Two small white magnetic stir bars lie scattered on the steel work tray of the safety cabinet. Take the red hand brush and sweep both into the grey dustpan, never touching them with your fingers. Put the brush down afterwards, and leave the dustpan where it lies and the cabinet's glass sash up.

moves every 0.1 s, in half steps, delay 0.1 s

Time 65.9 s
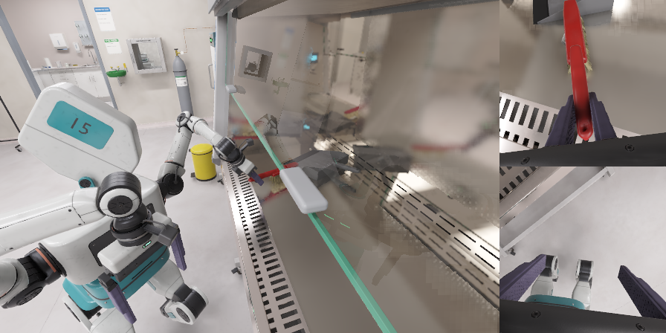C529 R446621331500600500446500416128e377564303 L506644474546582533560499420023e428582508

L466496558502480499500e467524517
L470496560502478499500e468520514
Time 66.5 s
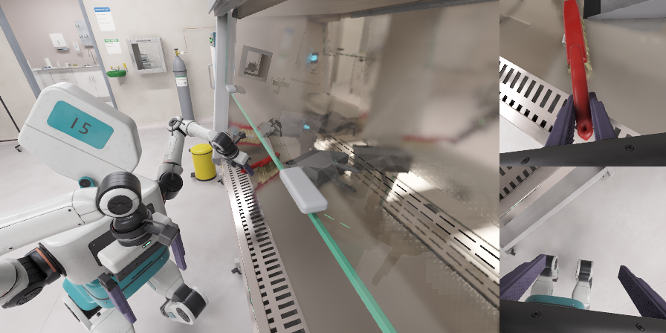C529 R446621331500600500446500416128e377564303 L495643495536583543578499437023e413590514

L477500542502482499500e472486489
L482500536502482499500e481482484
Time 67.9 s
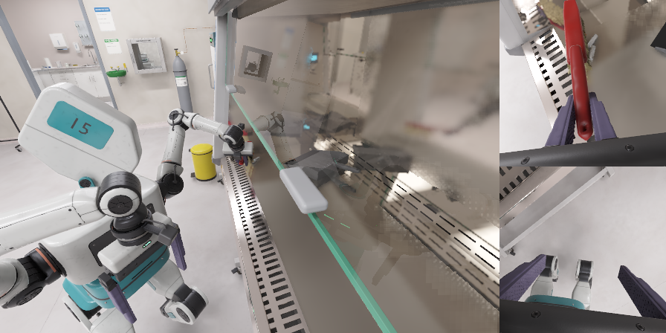C529 R446621331500600500446500416128e377564303 L488638504505581558600500493023e421578505

L496502501503488500500
L498500501
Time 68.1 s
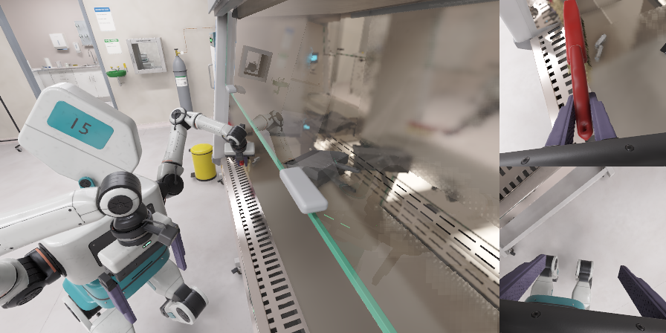C529 R446621331500600500446500416128e377564303 L488638504501581558600500498023e423577505

L500500500503498500500
L500498500
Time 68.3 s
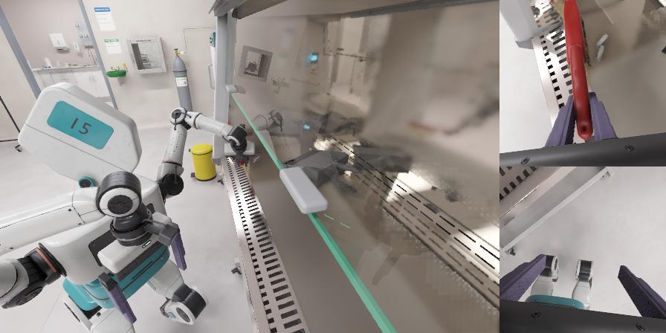C529 R446621331500600500446500416128e377564303 L487638504501581558600500498023e423577505

hold
hold
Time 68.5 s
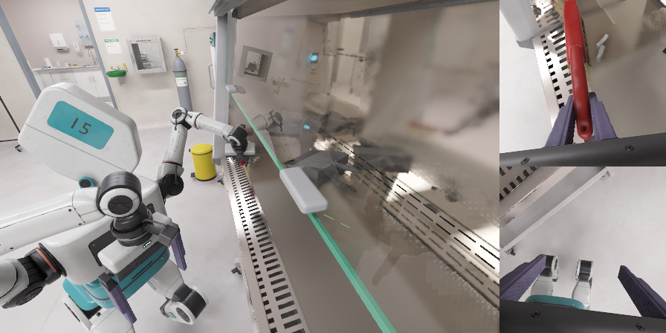C529 R446621331500600500446500416128e377564303 L488638504500581558600500499023e424577504

hold
L504506499503498500500
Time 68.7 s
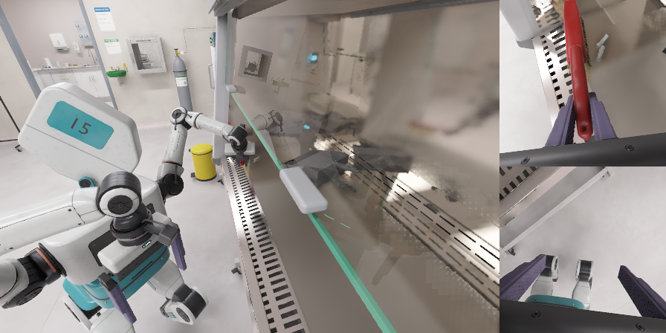C529 R446621331500600500446500416128e377564303 L488638504501581558600500499023e423577504

L510514500503496500500
L522524499503494500500
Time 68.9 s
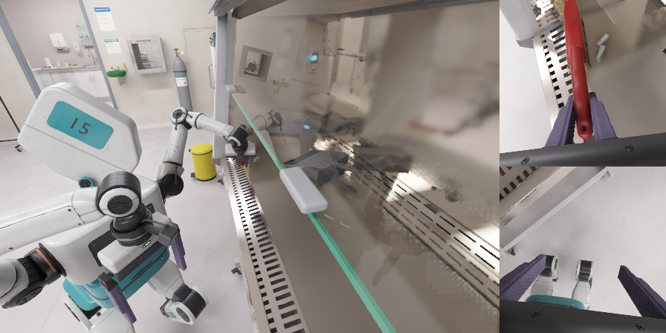C529 R446621331500600500446500416128e377564303 L489640504499581559600501500023e426577504

L532530499503492498500
L540524500503494498500
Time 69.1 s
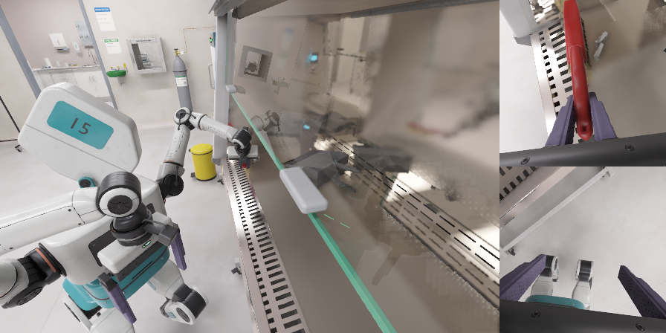C529 R446621331500600500446500416128e377564303 L492643504498581559600500504023e430577504

L547514503
L552504504503498500500
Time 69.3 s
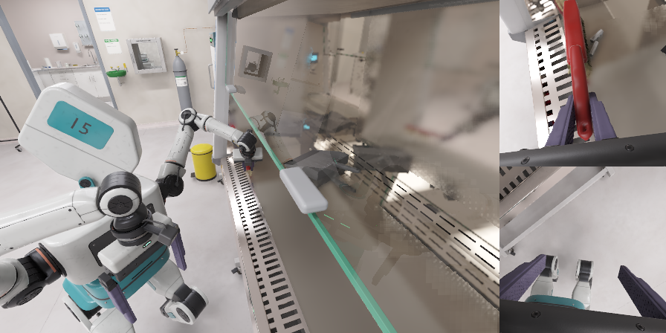C529 R446621331500600500446500416128e377564303 L497645505497581559600500505023e435578503

L558500507503496500500
L564498512502494499500e549494472
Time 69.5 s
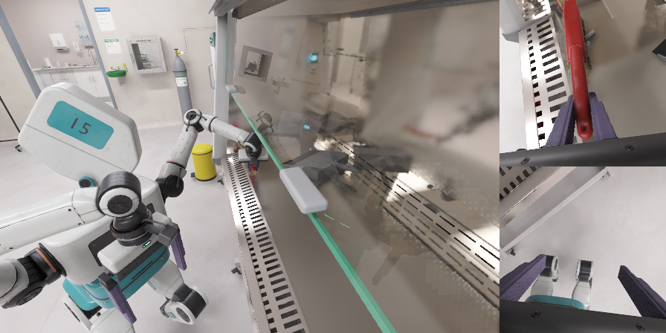C529 R446621331500600500446500416128e377564303 L502645505496581559600501506023e438579502

L569498516502496499500e549490466
L573498521e550500470
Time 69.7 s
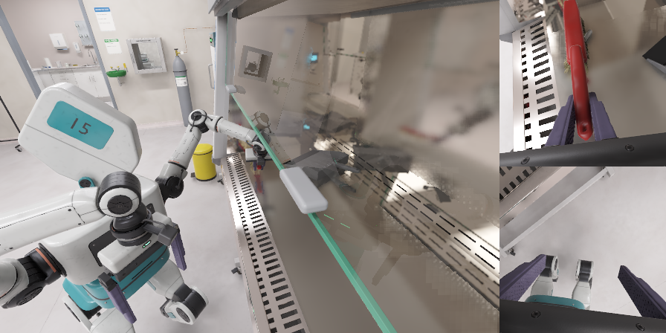C529 R446621331500600500446500416128e377564303 L511645507494581559600501509023e447578498

L572498524503502498500
L565498524503508498500
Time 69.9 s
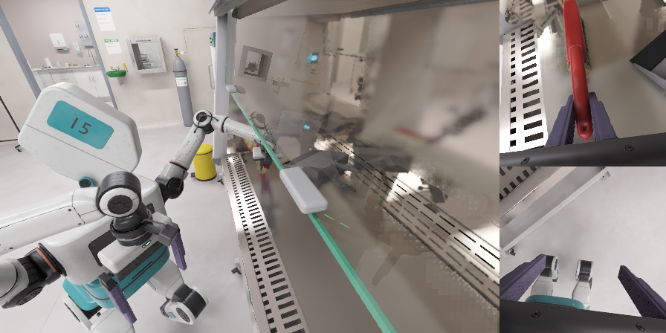C529 R446621331500600500446500416128e377564303 L519645510494581559600500509023e453579495

L557498523504516499500
L547498523502522499500
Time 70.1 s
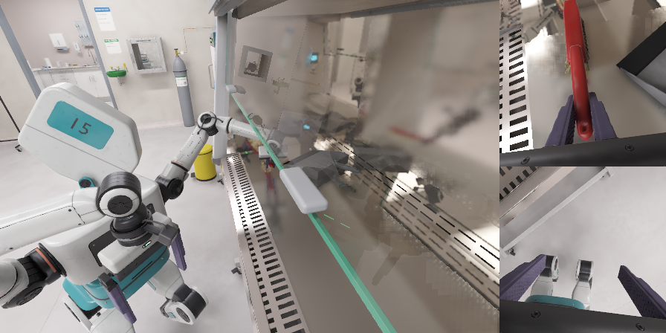C529 R446621331500600500446500416128e377564303 L525645512498580560600500503023e455581494

L537498523502526499500
L528498521502530499500
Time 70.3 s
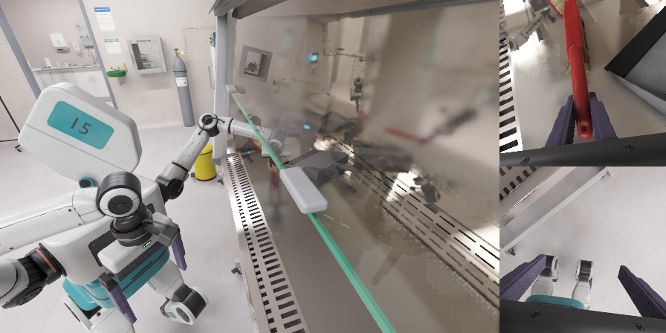C529 R446621331500600500446500416128e377564303 L529645515504581559600500493023e455582495

L525498517502530499500e481518529
L521496515500530500500
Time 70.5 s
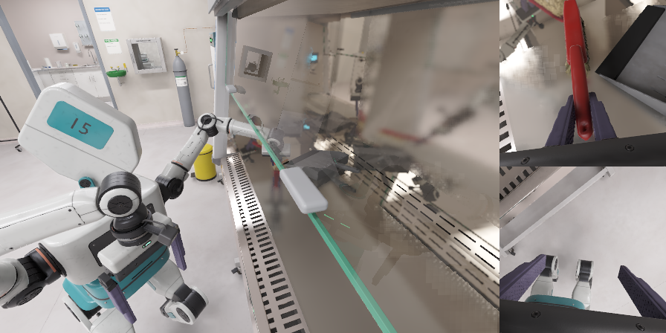C529 R446621331500600500446500416128e377564303 L532645517511581558598500481023e453584499

L520496513501528502500
L517496510503526500500
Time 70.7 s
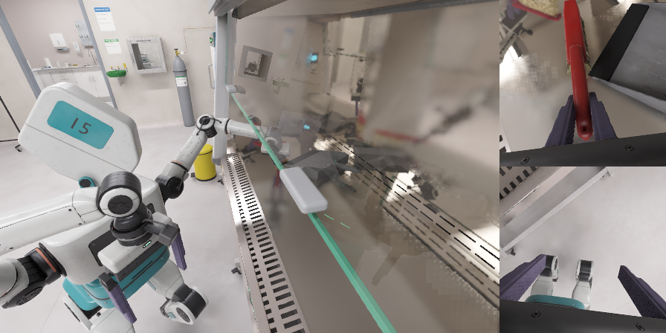C529 R446621331500600500446500416128e377564303 L534645518517581556595500470023e451585501

L515496506502524499500
L516494501502522499500
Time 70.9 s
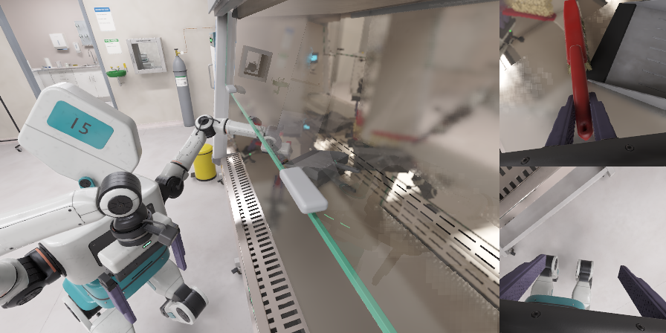C529 R446621331500600500446500416128e377564303 L536645519523581554592500461023e448586503

L517494500503520500500
L516494495503518500500
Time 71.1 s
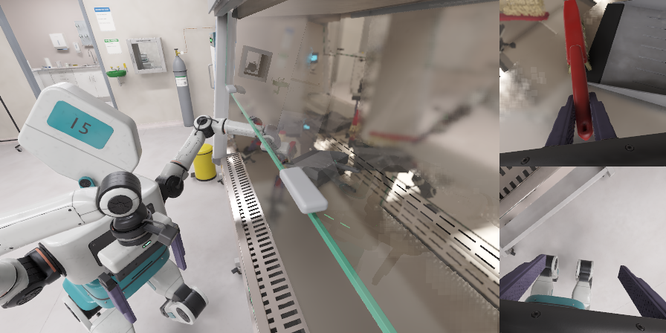C529 R446621331500600500446500416128e377564303 L537644519526581552589500455023e448586504

L517492493502518499500
L518494487502516499500
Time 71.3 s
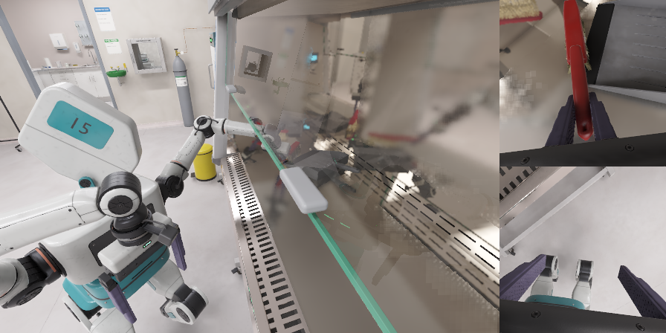C529 R446621331500600500446500416128e377564303 L540644518530581550585501447023e447587504

L520496483502514499500
L522496479502514499500
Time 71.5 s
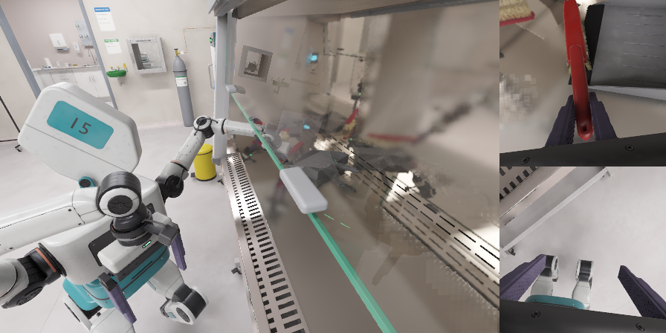C529 R446621331500600500446500416128e377564303 L542644516533581548582501443023e447588504

L521498475500514497500
L523500471500514497500
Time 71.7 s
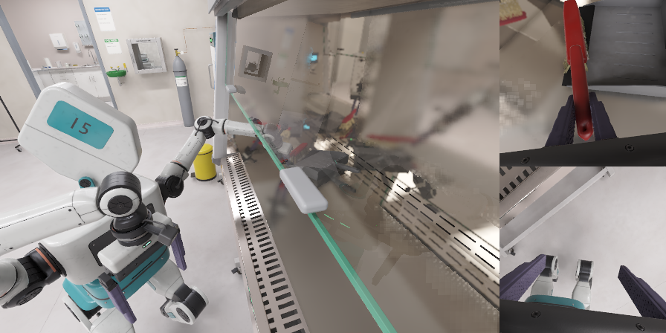C529 R446621331500600500446500416128e377564303 L544643513536581547579500439023e448588504

L525502467502514499500
L527502465500514500500
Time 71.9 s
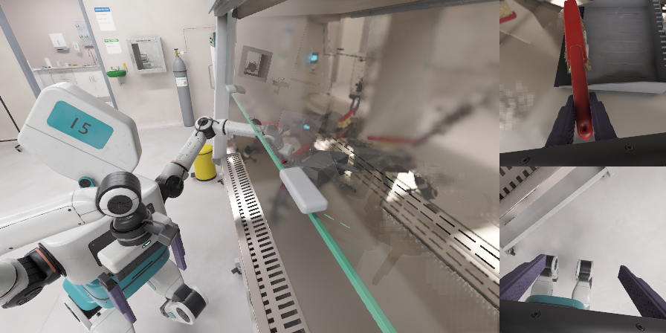C529 R446621331500600500446500416128e377564303 L547644510539581545576500434023e450588504

L526500468500512500500
L521498472499508498500
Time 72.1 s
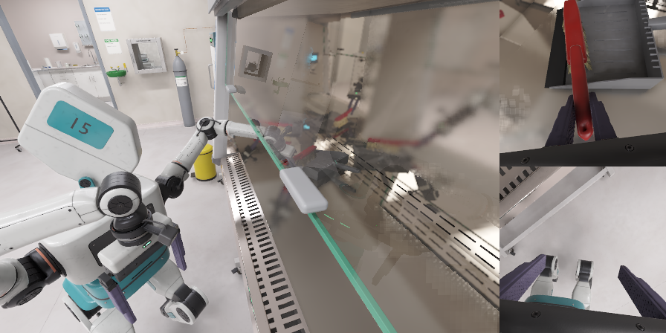C529 R446621331500600500446500416128e377564303 L550644506540581543572501431023e452589503

L517496475500508497500
L506486488
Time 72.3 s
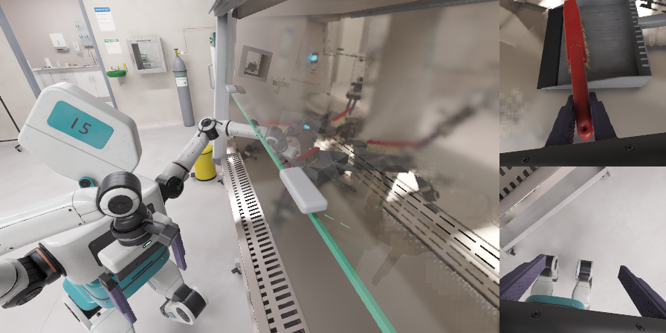C529 R446621331500600500446500416128e377564303 L551644504541581542571500430023e453589502

L495476504
L483468517
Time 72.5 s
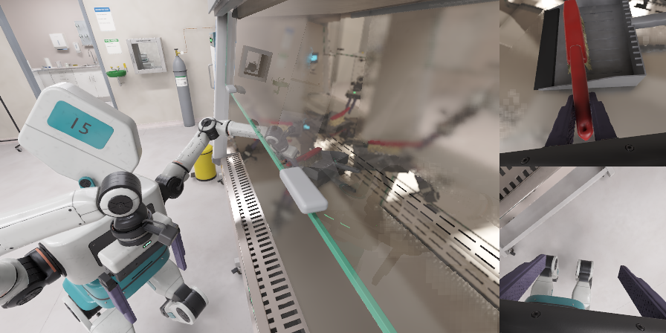C529 R446621331500600500446500416128e377564303 L552642503542581541570500428023e453588502

L478466524
L483472520
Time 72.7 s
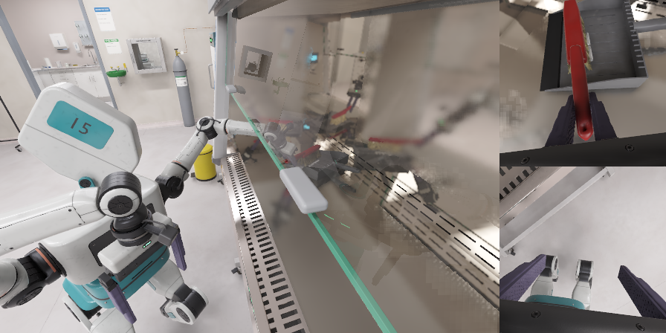C529 R446621331500600500446500416128e377564303 L549638506542581540570500428023e449588503

L490482513
L495492506
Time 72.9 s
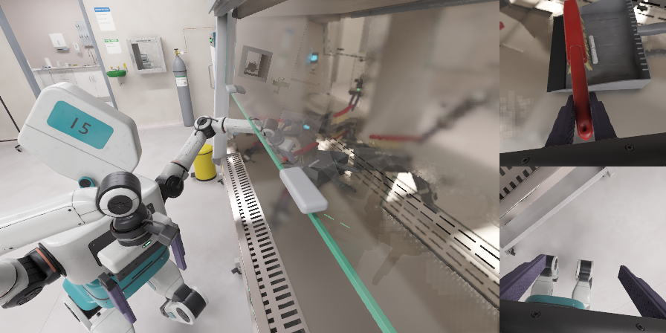C529 R446621331500600500446500416128e377564303 L548636507542581541570500428023e449587504

L498496501
hold
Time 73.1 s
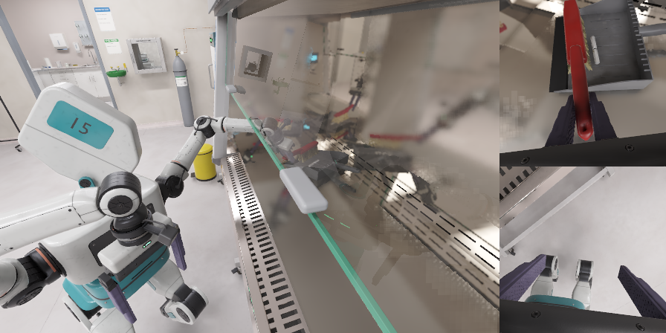C529 R446621331500600500446500416128e377564303 L547636508542581541570500428023e448587504

hold
L495498504
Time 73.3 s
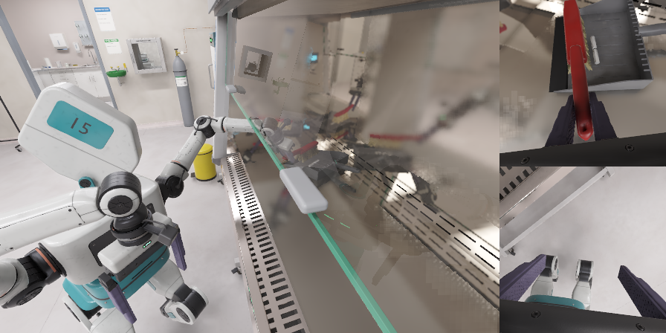C529 R446621331500600500446500416128e377564303 L547636508542581541570500428023e448587504

L485500506502498499500
L465504513502492499500
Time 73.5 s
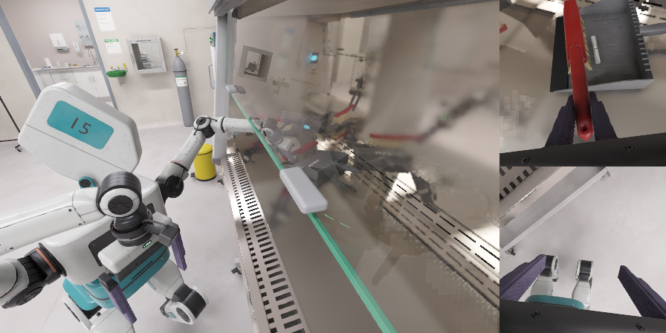C529 R446621331500600500446500416128e377564303 L546636508542581541570500429023e448587504

L444506522502488499500
L427508529502486499500
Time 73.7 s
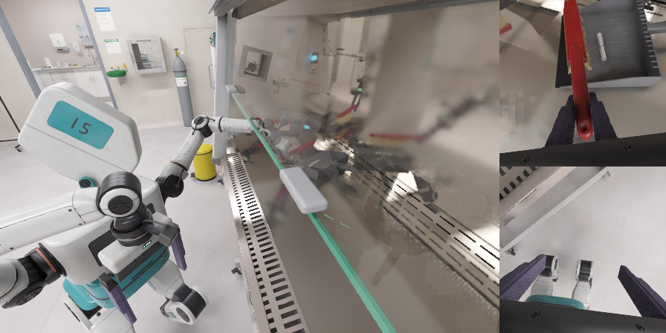C529 R446621331500600500446500416128e377564303 L540637511540581543573500432023e442587506

L419512532502484499500
L424516532502484499500
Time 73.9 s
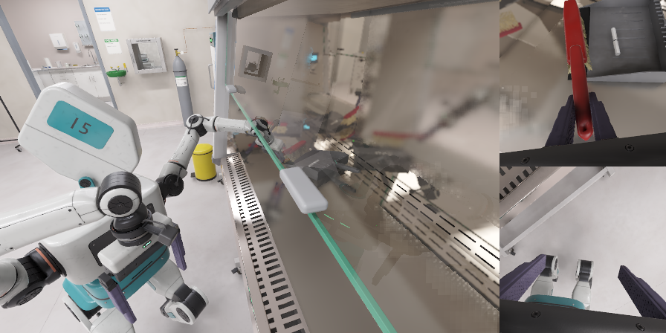C529 R446621331500600500446500416128e377564303 L531639514538581545577499436023e435586509

L433516527503486500500
L448516521503490500500
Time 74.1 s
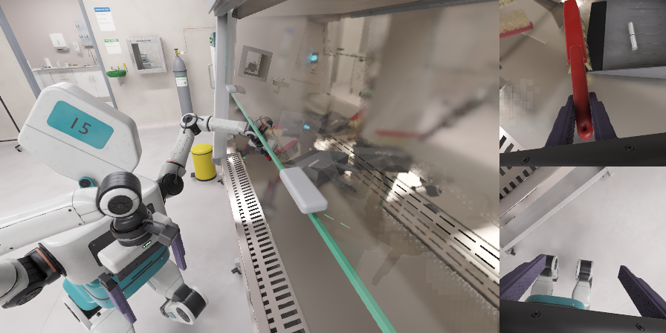C529 R446621331500600500446500416128e377564303 L524641517535581547580499441023e429585509

L464518515503492500500
L476516511
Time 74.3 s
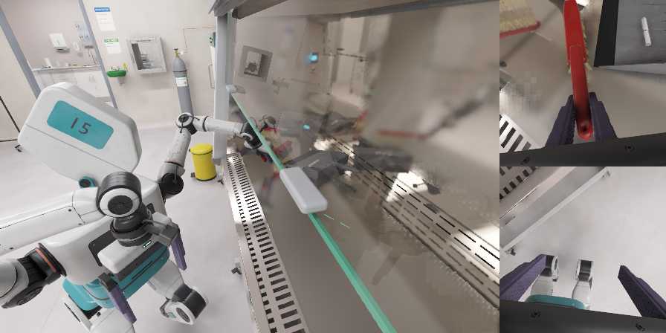C529 R446621331500600500446500416128e377564303 L519643519534581549582500443023e425584510

L485512506500498500500
L492506503
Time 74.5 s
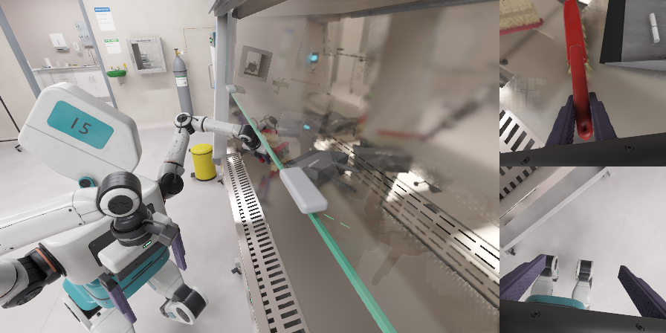C529 R446621331500600500446500416128e377564303 L518644520533581548583500444023e424585510

L497504502502498499500
L498500501
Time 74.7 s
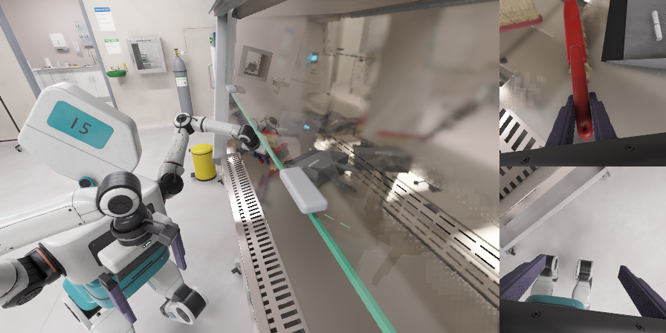C529 R446621331500600500446500416128e377564303 L517645520533581549583500444023e424585510

hold
hold
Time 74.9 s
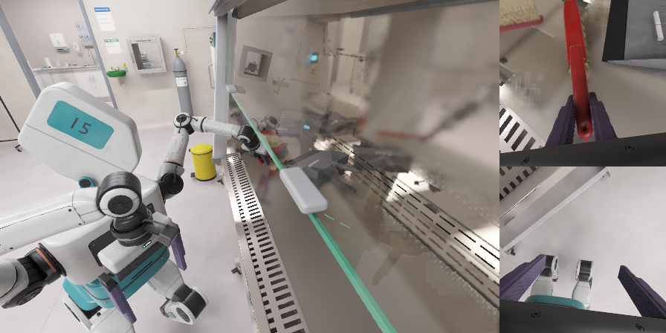C529 R446621331500600500446500416128e377564303 L517645520533581549583500444023e424585510

L500498500500500500539
hold
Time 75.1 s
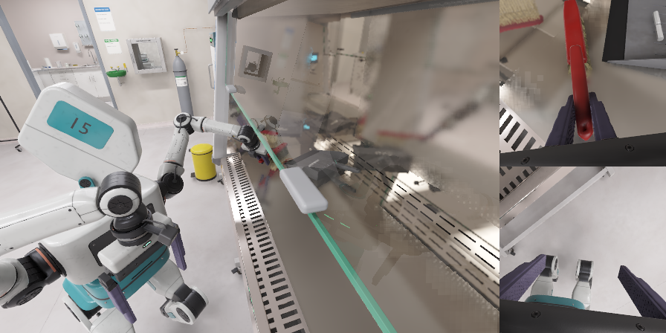C529 R446621331500600500446500416128e377564303 L517645520533581548583500444023e424585510

L500500500
hold
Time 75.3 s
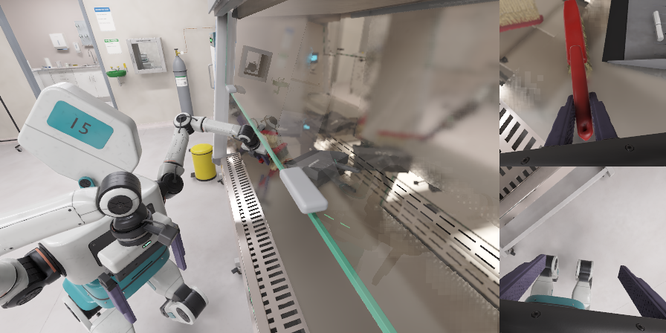C529 R446621331500600500446500416128e377564303 L517645520533581549583500444046e424585510

hold
hold
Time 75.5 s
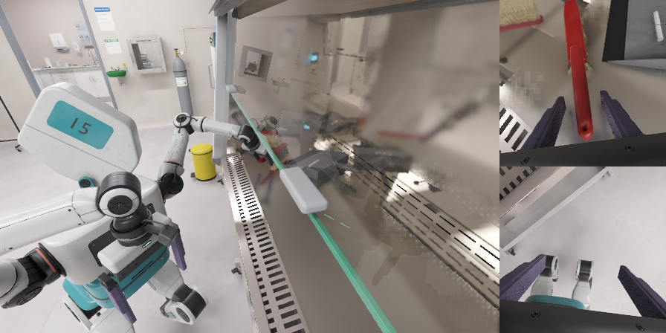C529 R446621331500600500446500416128e377564303 L517645520533581549583500444062e424585510

L499498498500500500518
L495492494
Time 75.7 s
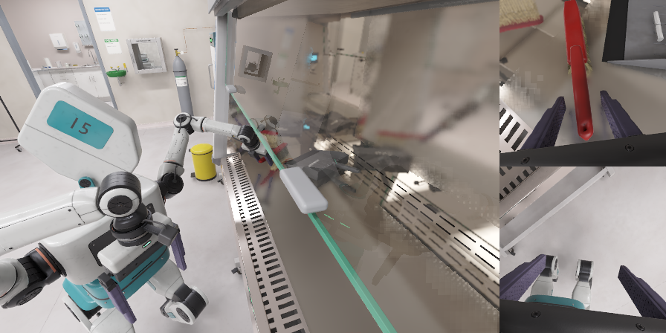C529 R446621331500600500446500416128e377564303 L517645520533581549583500444080e424585510

L490484487
L481472471
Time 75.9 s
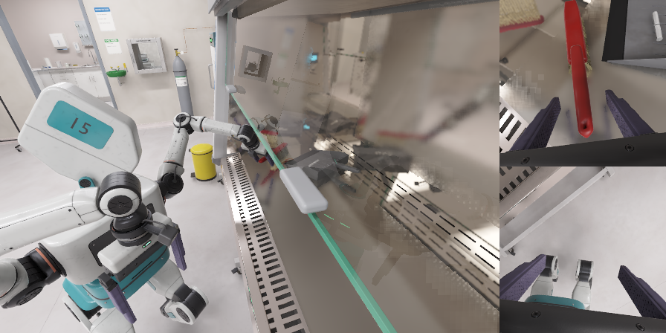C529 R446621331500600500446500416128e377564303 L516643518533581549583500444080e423584510

L471464454e488502501
L461464444e492512509
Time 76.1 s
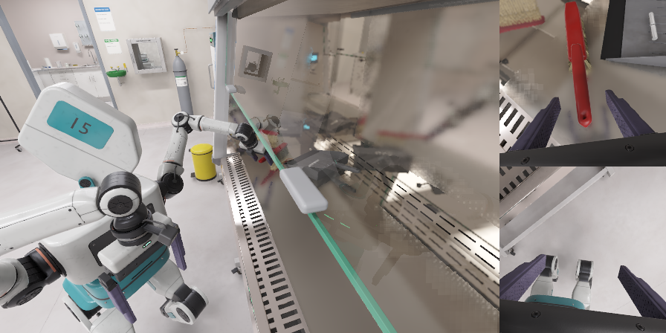C529 R446621331500600500446500416128e377564303 L513639514533581549583500444080e421584510

L459470441e492502503
L459474438e492488493
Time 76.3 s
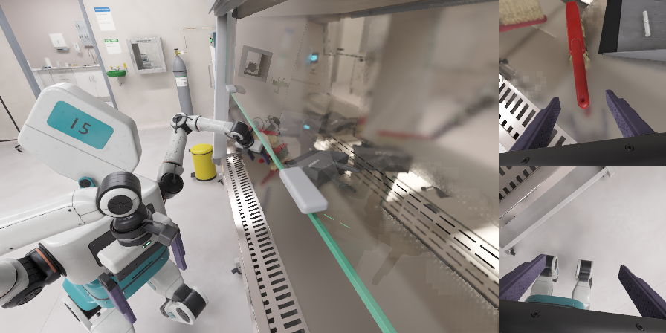C529 R446620331500600500446500416128e377564303 L508636507533581549583499444080e420584510

L460480443
L469490458
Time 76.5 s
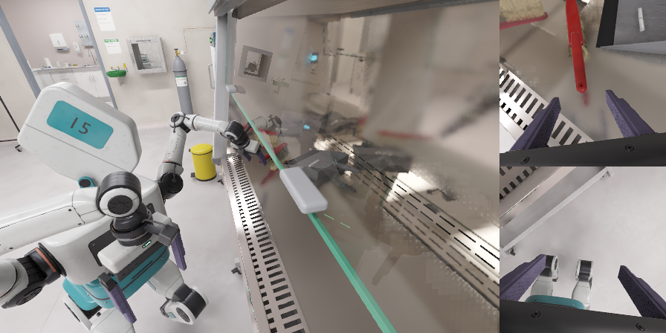C529 R446621331500600500446500416128e377564303 L504633500533581549583500444080e419582509

L484496475
L493498488
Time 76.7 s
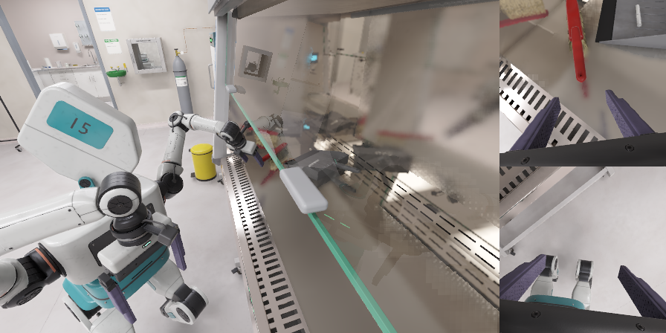C529 R446621331500600500446500416128e377564303 L502633498533581549583500444080e419582509

hold
hold
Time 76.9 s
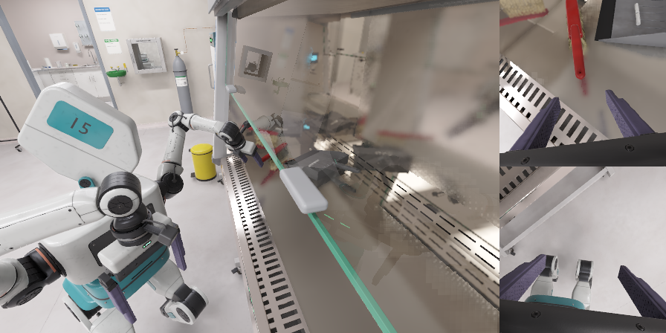C529 R446621331500600500446500416128e377564303 L502632497533581549583500444080e419581508

hold
hold
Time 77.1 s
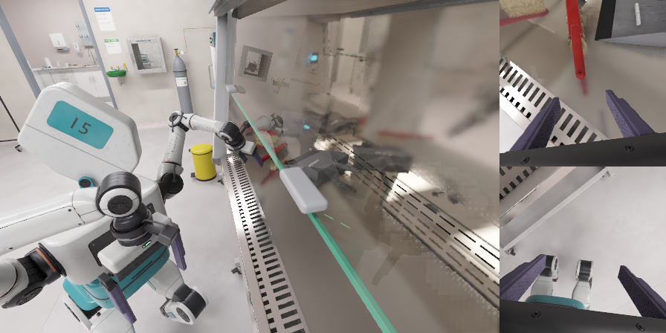C529 R446621331500600500446500416128e377564303 L502632497533581549583500444080e419581508

hold
hold
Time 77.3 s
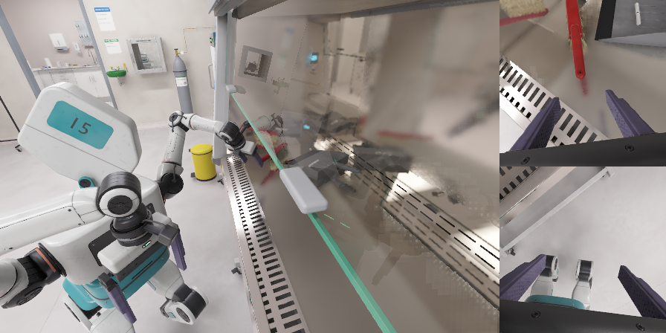C529 R446621331500600500446500416128e377564303 L502632497533581549583500444080e419581508

hold
hold
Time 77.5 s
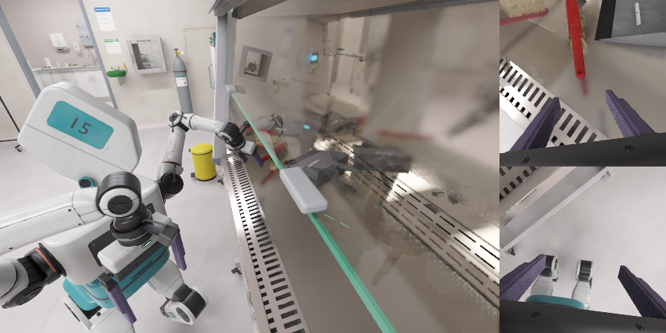C529 R446621331500600500446500416128e377564303 L502632497533581549583500444080e419581509

hold
hold
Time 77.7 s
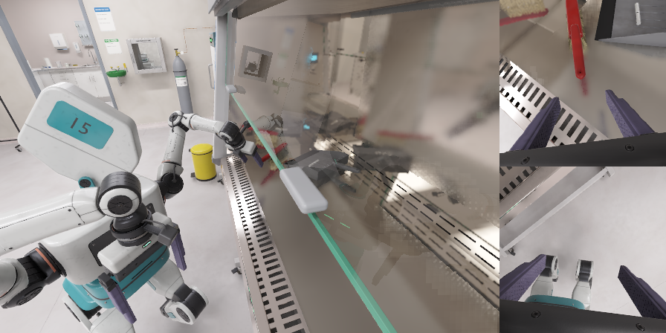C529 R446621331500600500446500416128e377564303 L502632497533581549583500444080e419581509

done
